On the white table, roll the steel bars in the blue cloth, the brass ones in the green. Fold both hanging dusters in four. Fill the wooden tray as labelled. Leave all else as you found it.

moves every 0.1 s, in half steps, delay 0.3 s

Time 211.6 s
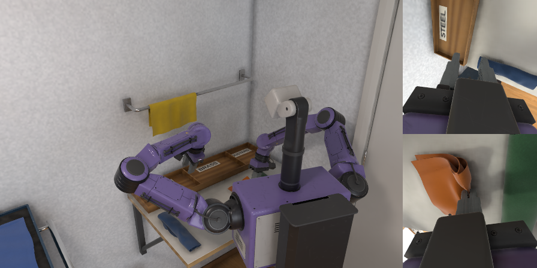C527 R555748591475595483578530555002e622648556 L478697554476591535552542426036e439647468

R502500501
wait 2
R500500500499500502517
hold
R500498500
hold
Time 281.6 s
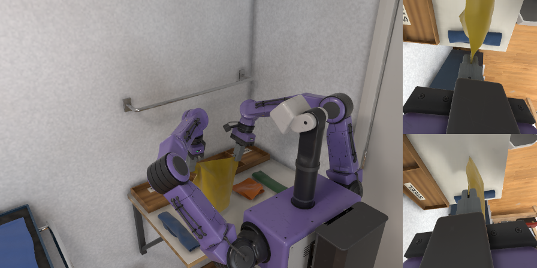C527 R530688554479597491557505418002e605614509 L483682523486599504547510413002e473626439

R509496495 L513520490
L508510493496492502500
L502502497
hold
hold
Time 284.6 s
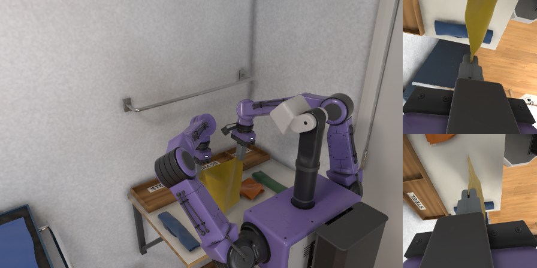C527 R532687553490599499557505418002e605613507 L486687520483598495557505418002e477625442

hold
hold
hold
hold
hold
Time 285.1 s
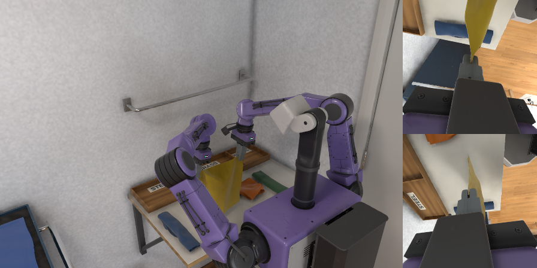C527 R532687553490599499557505418002e605613507 L486687520483598495557505418002e477625442

hold
hold
hold
hold
hold
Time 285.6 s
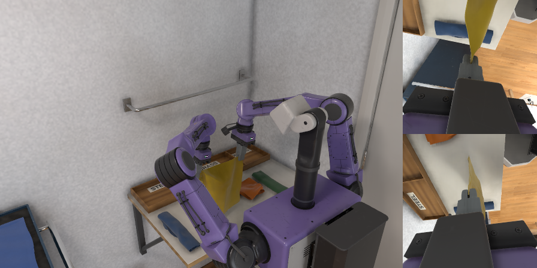C527 R532687553490599499557505418002e605613507 L486687520483598495557505418002e477625442

hold
R501500498 L500502497496500505500
R502502497499500502500 L501504496493500509500
R504506495 L501506493490500513500
R505508494498500503500e514500508 L502504491488500516500
R505508494498500503500e515500510 L502506491488500516500
R503508492496500505500e519500512 L502506491486498517500
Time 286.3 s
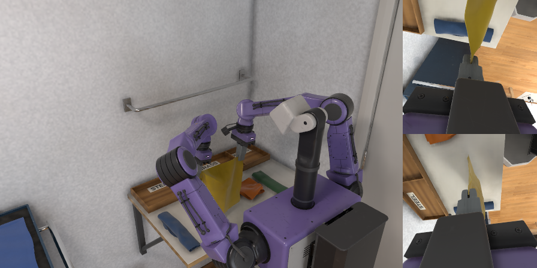C527 R533687552489599498557505418002e606613507 L486687520479597492556505418002e478624443

R505508491e517500511 L500506490485498519500
R506508492495500503500 L501506488484500520500
R506508492 L501506488485500519500
R505508494495502503500 L503506490486500517500
R503508492 L502506491488500516500
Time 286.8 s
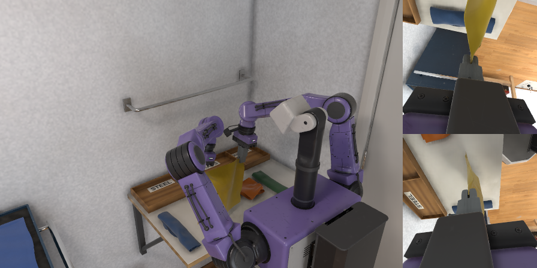C527 R534689551487599496557504418002e609613509 L486689517466592481556504417002e485622447

R502506494498500503500 L501504493490500513500
L499504494494500508500
hold
hold
hold
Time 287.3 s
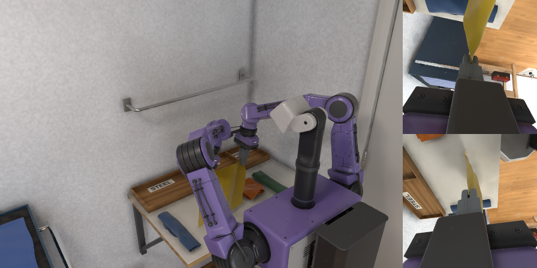C527 R534691550485599494557504418002e611613510 L486690516457587475556503417002e491621451

hold
hold
hold
hold
hold
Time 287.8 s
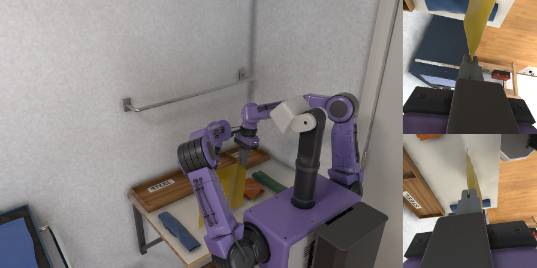C527 R534691550485599494557504418002e611613510 L486690516457587475556503417002e491621451

hold
hold
hold
R500514500 L500514500
R500528500e497504510 L500528500
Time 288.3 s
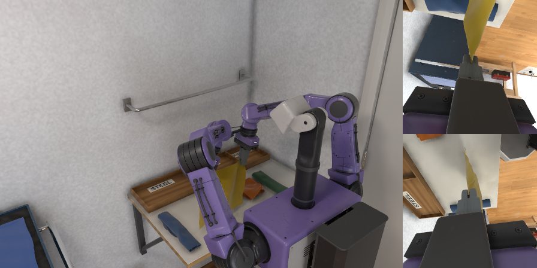C527 R534691550485599494557504418002e611613510 L486690516457587475556503417002e491621451

R499540502e493506515 L499538502498498499500
R496540505498500499500 L497540508
R492538514497500498500 L492538514497498498500
R487536520497500498500 L486538522497498498500
R481536528497500498500 L481536528497498498500
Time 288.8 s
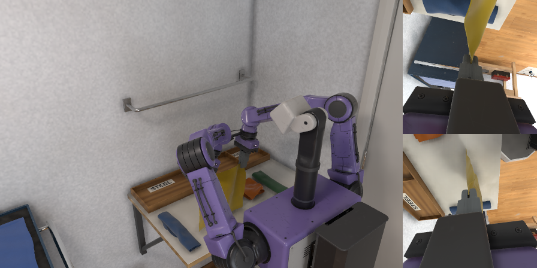C527 R534696550485599493557503418002e610614512 L486696516458587474556502417002e490623453

R477536533497500498500 L478536531497498498500
R476536534497500498500 L476536534e486532537
R476536534 L476536534498498499500e486534537
R474534536498500499500 L474536536498498499500
R473534537498500499500 L473534537498498499500
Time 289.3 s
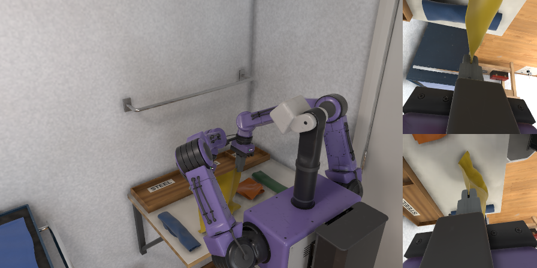C527 R531703555487599491557499418002e603618518 L482702521459587471557500418002e488628460

R471534541497500498500 L472534539498498499500
R469536542 L471536541498498499500
R471538543 L469538542
R471538543498500499500 L470538545498500499500
R471538543 L471538543498500499500
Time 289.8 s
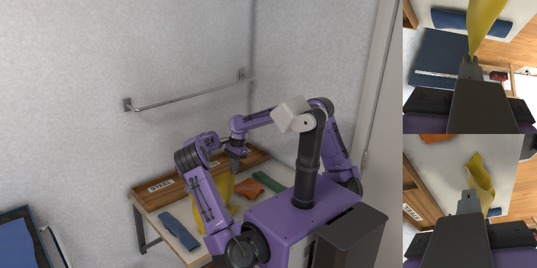C527 R525710563489599488558497418002e595624526 L477710529461587469559498419002e486636468

R469536542498500499500 L471536541498500499500
R472534539 L472534539498498499500
R473532537497500500500 L473532537
R476528534 L476528534
R478526531 L478526531500500500500
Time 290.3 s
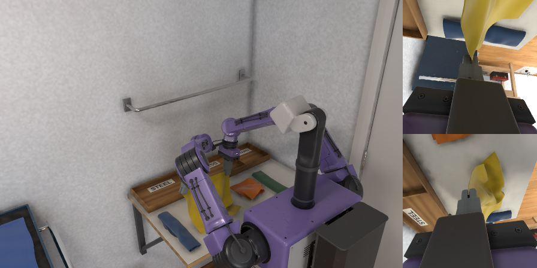C527 R519718572490599487558495418002e587632533 L471717538462587467559495420002e486646476

R479524530500500500500 L479524530498500499500
R482522526 L482522526
R483520525498500499500 L482520526
R486518522 L484518523
R489514514 L489512517
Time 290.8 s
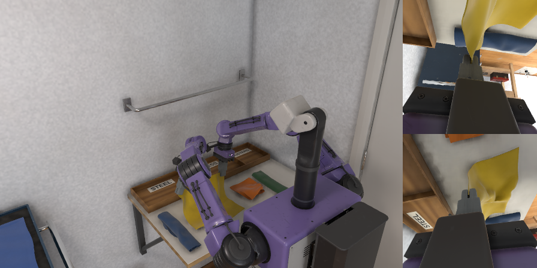C527 R514724579490599486558494419002e581641537 L466723545463586466560494420002e488656482

hold
L499502502
R500498500
hold
hold
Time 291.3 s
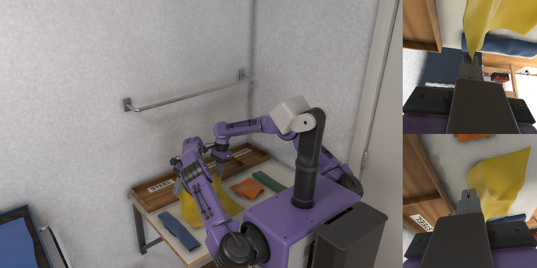C527 R512727582491598485558493419002e579645539 L464725548463586466560494420002e489661485

hold
hold
R498484503503500502500 L498484503502500501500
R495470506508500503500 L495470506505502504500e497488495
R493456509509502505500 L494458508508504506500
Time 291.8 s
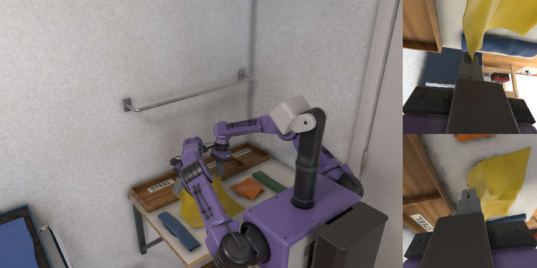C527 R512726582491598485558493419002e579645539 L464726548463586466560494420002e489661485

R494452508511502506500 L494454508509506507500
R494450508511502509500e520472490 L494450508511508506500
R495446509511502509500 L493446509511508506500
R495444509511502509500 L495442509511508506500
R495440506513502510500 L498440506511508509500
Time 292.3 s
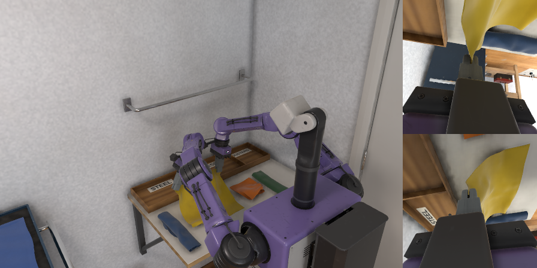C527 R511719583487599491557500418002e580641537 L463718550459587471557500418002e489656483

R496436505514502508500 L498436503511508509500
R498434503514504508500 L496432502511508509500
R499434502514504508500 L498432503511508509500
R499438502513504510500 L498436503512508507500
R498442503511502509500 L499444504509506507500e499472479
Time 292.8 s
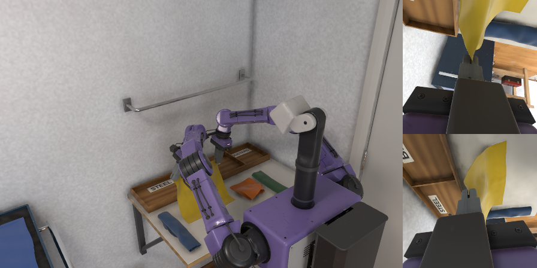C527 R510706585481598500556511418002e584634533 L462706551453586481552510415002e489647478

R498448503509502507500 L499448502509506507500
R498454503508502506500 L499456502508506506500
R499462502508502506500 L499460502
R500474500 L499474502505504504500
hold
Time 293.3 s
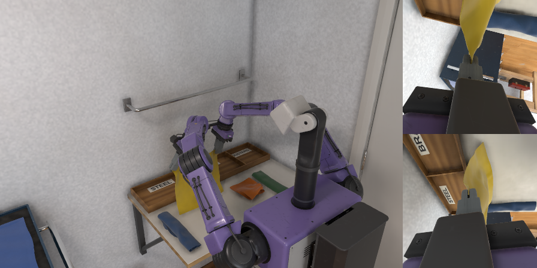C527 R509694585475596509553521418002e588629529 L461693552447584490547519414002e489641474

L500496500502500501500
hold
R499500502
hold
hold
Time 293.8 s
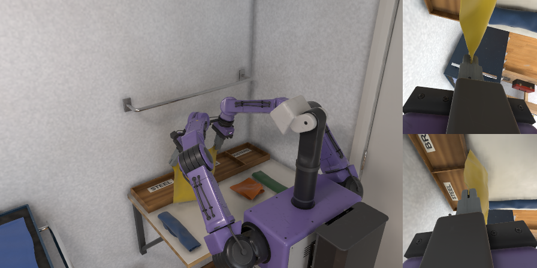C527 R509691585473596511552524418002e589627527 L461690552446584492546521414002e489639472

hold
hold
hold
hold
L500500500
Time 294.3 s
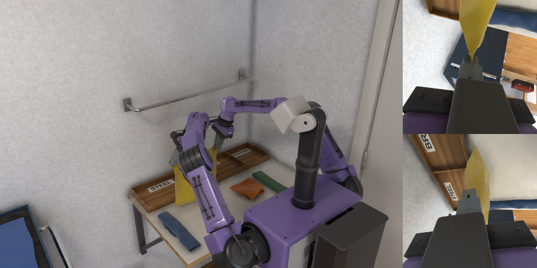C527 R509691586474596511552524418002e589627527 L461690552446584492546521414002e489639472

hold
hold
hold
R501512498 L501512498
R504524495 L504524495
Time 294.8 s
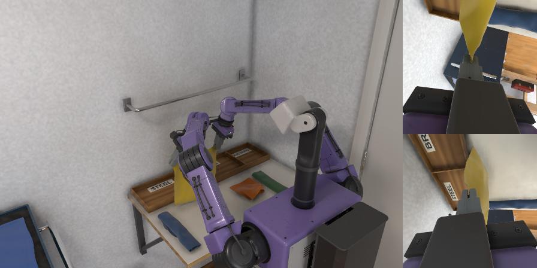C527 R509691586474596511552524418002e589627527 L461690552446584492546521414002e489639472

R509530489 L506530489
R514526483 L511526483
R518520474498500499500 L518520474498500499500
R524516466497498498500 L524516466497498498500
R525514461 L528514461
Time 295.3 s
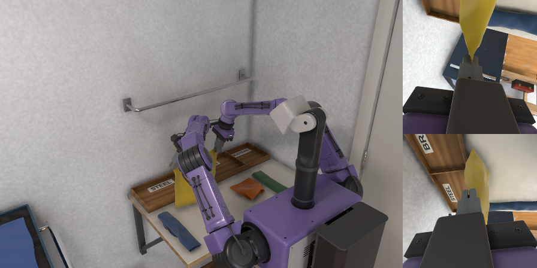C527 R511696584474596511552524418002e589627527 L462695550446584492546521414002e489639472

R528516461497498498500 L528516461497498498500e493480477
R528516461497500498500 L528516461497498498500e491482475
R528516461497500498500 L528518461
R526518460497500498500 L526518460497498498500
R526520460497500498500e523486487 L526520460497498498500
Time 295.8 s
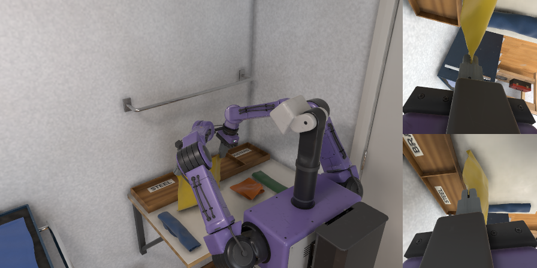C527 R515699577475596509553522418002e593623523 L467698543447584490547519414002e488634467

R528524461495500496500 L526522460497496498500
R528528461 L528528461497496498500
R528532461495498496500 L528532461495496496500
R526534460495498496500 L528536461
R528538458 L526538460495498496500
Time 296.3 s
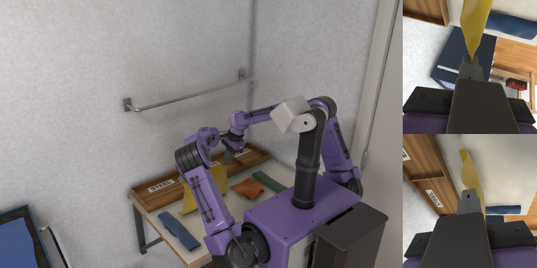C527 R521703569477597506554518418002e598620520 L473703535449585487549517414002e488631463

R528540458495500496500 L526540460497498498500
R528540461495500496500 L526540460495498496500
R527540463 L528538461e495500496
R526538464497498498500 L526538464495496496500
R524536466496498499500 L524536466
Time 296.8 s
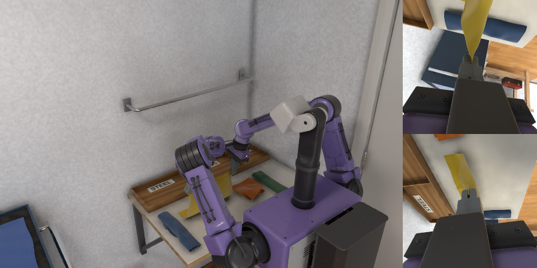C527 R527712560479598503555514418002e600618518 L479711526451586484550513415002e488629461

R523534467 L523534467
R522532469495500496500 L522532469497498498500
R519530472 L521530473
R518528474497500498500 L518528474497498498500
R516526477 L516528477
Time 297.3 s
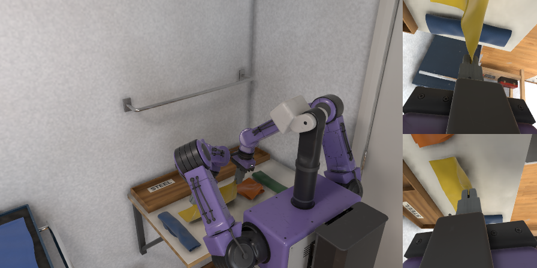C527 R532719553480598500556511418002e601617517 L484718519452586481552510415002e488629460

R517524478497500498500 L514526478497498498500
R516522480 L515524481
R513522480497500498500 L513522480
R508516486 L508514486
hold
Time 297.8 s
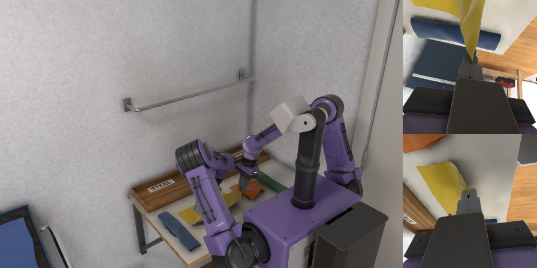C527 R535724549482598499556509418002e601617516 L487724515454586479553508416002e488629461

hold
hold
hold
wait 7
R494502511499500494500 L495504509498498496500
R491506521497498488500e474514517 L489506517496494492500
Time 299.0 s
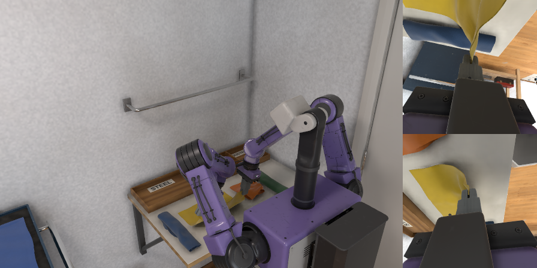C527 R536726547482598498556508418002e601617516 L488725513454586479553508416002e488629461

R487510530496498482500e459520523 L483510525493492489500
R484512533496498479500 L479512530493492487500
R483512535495498483500 L480512532493494487500
R483512535494498488500 L480512532494494488500e476534521
R483512535492498491500 L478512531496496489500
R482516536491500493500 L477516533496494489500
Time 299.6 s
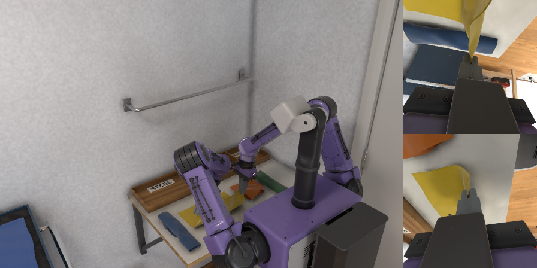C527 R534728552493600495557500418002e593621520 L485727518462588473557500418002e485633465

R478518538491500493500 L474518536494494488500
R476520540491500493500 L475518539495494486500
R476520540491498493500 L475520539495496486500
R476522540488498493500 L475522539495496486500
R476524540488500493500 L475526539494494488500
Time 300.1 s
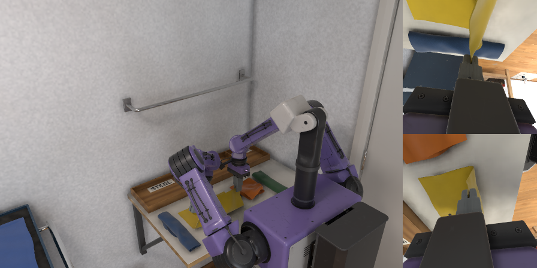C527 R530731559499599490558492419002e587628528 L481730524469590469560493420002e481641470

R474528540488500493500 L474528540494494488500
R474530540491500493500 L474530540494494488500
R475532539491498493500 L473532537495496486500
R477532536492498494500 L476532534495496486500
R478532531492500494500 L478532531496496489500
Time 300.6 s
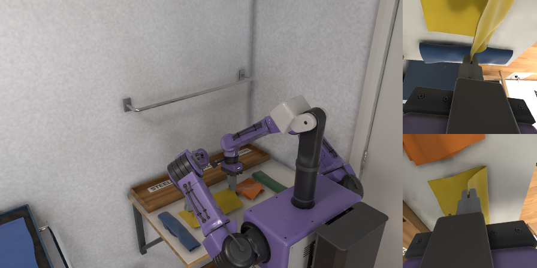C527 R525736568505598481557481420002e580640536 L475735533480591464562483424002e480652476

R482532526492500494500 L483532528496496492500
R484532523492500494500 L484532523496498492500
R487530520492500497500 L488530521496498492500
R486530517494500498500 L488530519498498493500
R488528516495500496500 L489528517497498495500
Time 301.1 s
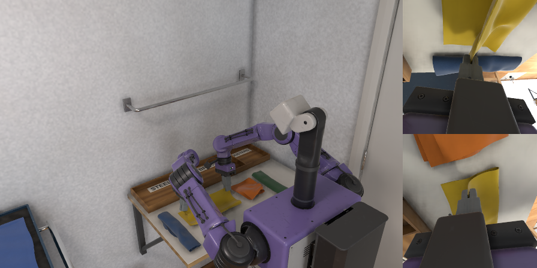C527 R520742574509596475557474422002e574654541 L471741539488591460563476426002e481665482

R490526513495498496500 L492526514498498496500
R494518508 L495518509
R498510503
hold
hold
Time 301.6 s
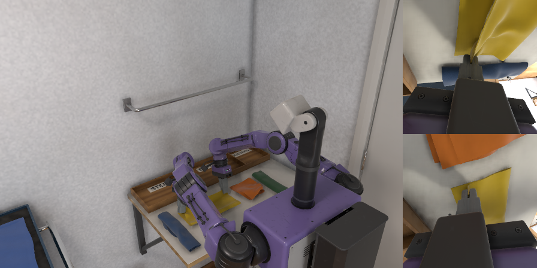C527 R518748578512595471556469423002e570665543 L468747543493590458562471427002e484676486

hold
hold
R499500502500500500518 L499502502501500498518
R498500503502500501500 L499502502502500497500
R496500505503500502500 L498502503505500497500
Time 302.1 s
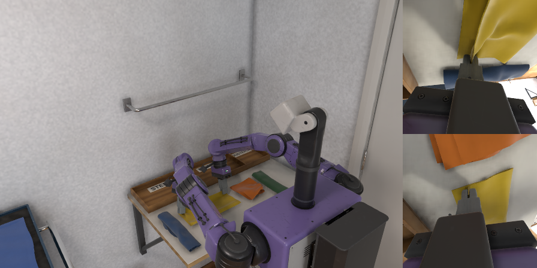C527 R518749578512595471557469424002e570666543 L468748543493591458562471427002e485676486

R495500506 L495502506508502496500
R491498511506502505500 L490500510512502494500
R488498519509502507500 L486500517518502494500
R483498525514502508500 L481500524522502494500
R479500530515500510500 L475498529525504494500
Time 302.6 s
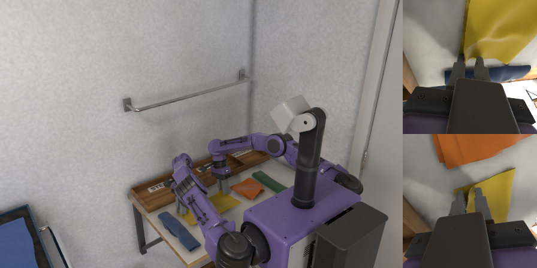C527 R517749579511595472557471423020e570666543 L468749544495592461562472426020e483675485

R476496534519502512500 L472494532531504493500
R476490534519502515500 L470488532533504493500e458474469
R479480527519502515500 L476482524532502495500
R487474513519502512500 L486474512528502497500
R494466501515502510500 L494466501524502499500
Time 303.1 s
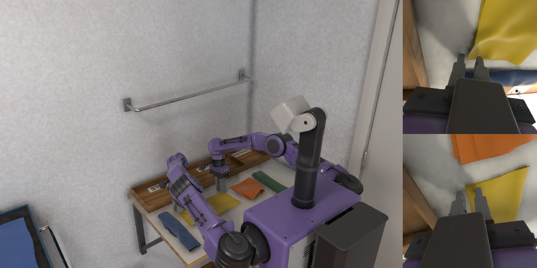C527 R513749585505598481557482420020e570664543 L463748549498597477559482421020e477671482

R501464493514502508500 L501462493520502500500
R503462487509500507500 L505462487516500500500
R504464482508500506500 L507464485513500500500
R504474485505500504500e516462490 L505474487
hold
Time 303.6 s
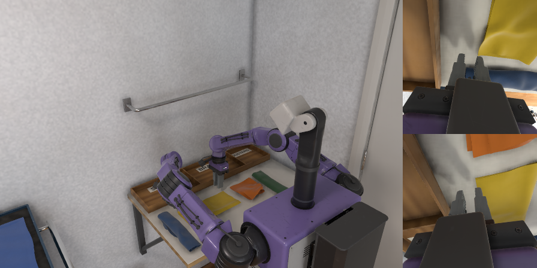C527 R511742586496600494557497418020e572654540 L461742551500600496557497418020e470661473

hold
hold
hold
hold
R491498488500490500514 L496492489500494500540
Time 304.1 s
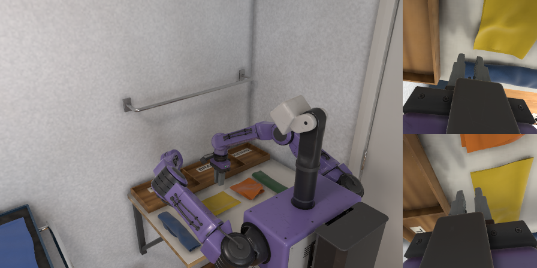C527 R512739584494600496557500418020e574649538 L462738549500600500557500418020e468657470

R486498479501480498500 L490484480500488500540
R478498470503472500500 L488478470500484500540
R478496467504470498500 L486476466500484500511
R476496466503468500500 L486476463500484500500
R476498463501468498500 L486476463500482500500
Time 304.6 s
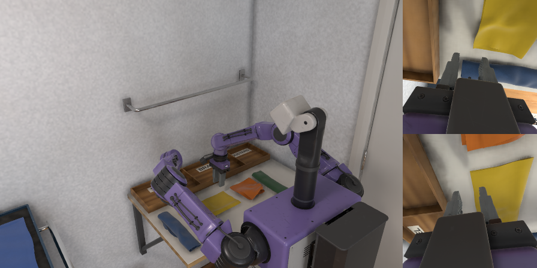C527 R510739582495600496562500422034e573649537 L461737547500600500560500420060e467654467

R474498465501466498500 L486476463500480500500
R473498463502466497500 L486476463500480500500
R471498462504464498500 L485476460500480500500e487476462
R472500461504462498500 L486476459500480500500e487478462
R472500461503462500500 L486476456498478499500
